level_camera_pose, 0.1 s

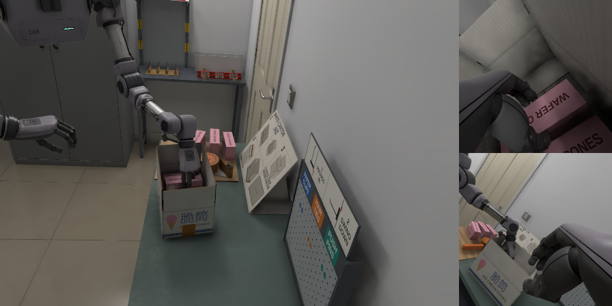R -429 571 882, 41 87 27, 73 -50 47, 22, tips 15 28 125, 22 65 125, 5 66 125, -12 66 122, -32 67 109. L -106 858 1126, -3 99 14, -27 -14 95, 43, tips 15 -18 124, 23 -76 125, 5 -76 125, -12 -42 57, -27 -39 52. Base. Camera 1803, 4 53 84, 100 -8 0
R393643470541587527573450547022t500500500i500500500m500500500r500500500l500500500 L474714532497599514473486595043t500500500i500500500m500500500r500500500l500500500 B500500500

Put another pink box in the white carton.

R393643470541587527573450547023t500501500 L474714529497599514473486595029t501494500i500504500m500503500r500501501
